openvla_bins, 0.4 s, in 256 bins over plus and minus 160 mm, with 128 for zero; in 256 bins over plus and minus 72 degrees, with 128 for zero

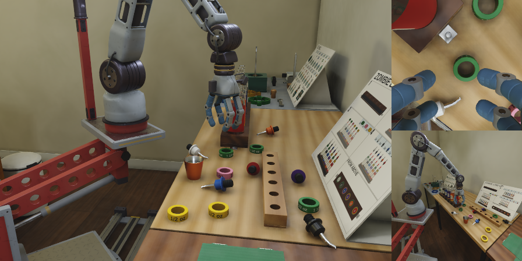R 84 -22 1019, 1 95 32, 59 25 -77, 42, tips 18 -29 147, 18 29 147, -18 28 146, -18 -29 146. Base. Camera 400, -1 -95 -31

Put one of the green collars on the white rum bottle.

132 140 124 129 129 129 85 128 128 128 128 128 128 128 128 128 128 128 128 128 128 128
